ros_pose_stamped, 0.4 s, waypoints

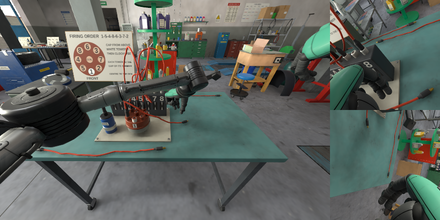R 449 -365 1145, 22 -68 -70, 77 56 -31, 24, tips 15 28 124, 23 66 125, 7 66 125, -10 40 66, -21 39 60. L 615 -63 937, 8 -6 -99, -90 -44 -5, 24, tips 15 -27 124, 23 -66 125, 7 -66 125, -10 -40 66, -22 -39 60. Base. Head 0 22. Camera 194 0 1226, 82 0 -57, 0 -100 0
right_pose: {position: {x: 0.4485, y: -0.3646, z: 1.1450}, orientation: {x: 0.365, y: 0.846, z: -0.293, w: 0.255}}
right_gripper: {position: 0.0236}
right_thumb: {thumb_x: 0.0148, thumb_y: 0.0277, thumb_z: 0.1243}
right_index: {index_x: 0.0233, index_y: 0.0661, index_z: 0.1252}
right_middle: {middle_x: 0.0066, middle_y: 0.0664, middle_z: 0.1255}
right_ring: {ring_x: -0.0099, ring_y: 0.0402, ring_z: 0.0659}
right_little: {little_x: -0.0214, little_y: 0.0388, little_z: 0.0596}
left_pose: {position: {x: 0.6146, y: -0.0634, z: 0.9371}, orientation: {x: 0.846, y: -0.530, z: 0.052, w: 0.004}}
left_gripper: {position: 0.0236}
left_thumb: {thumb_x: 0.0152, thumb_y: -0.0272, thumb_z: 0.1245}
left_index: {index_x: 0.0234, index_y: -0.0658, index_z: 0.1255}
left_middle: {middle_x: 0.0066, middle_y: -0.0658, middle_z: 0.1253}
left_ring: {ring_x: -0.0097, ring_y: -0.0399, ring_z: 0.0663}
left_little: {little_x: -0.0216, little_y: -0.0393, little_z: 0.0596}
base: {forward: 0.0000, left: 0.0000, turn_left: 0.000}
head: {pan: 0.000, tilt: 0.385}

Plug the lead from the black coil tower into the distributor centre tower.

right_pose: {position: {x: 0.4485, y: -0.3645, z: 1.1444}, orientation: {x: 0.365, y: 0.847, z: -0.293, w: 0.254}}
right_thumb: {thumb_x: 0.0154, thumb_y: 0.0284, thumb_z: 0.1243}
right_ring: {ring_x: -0.0099, ring_y: 0.0404, ring_z: 0.0659}
right_little: {little_x: -0.0212, little_y: 0.0388, little_z: 0.0597}
left_pose: {position: {x: 0.6543, y: -0.0946, z: 0.8488}, orientation: {x: 0.871, y: -0.487, z: 0.047, w: -0.033}}
left_gripper: {position: 0.0234}
left_thumb: {thumb_x: 0.0148, thumb_y: -0.0271, thumb_z: 0.1243}
left_index: {index_x: 0.0234, index_y: -0.0659, index_z: 0.1251}
left_middle: {middle_x: 0.0066, middle_y: -0.0659, middle_z: 0.1254}
left_ring: {ring_x: -0.0098, ring_y: -0.0400, ring_z: 0.0655}
left_little: {little_x: -0.0210, little_y: -0.0389, little_z: 0.0594}
head: {pan: 0.002, tilt: 0.387}
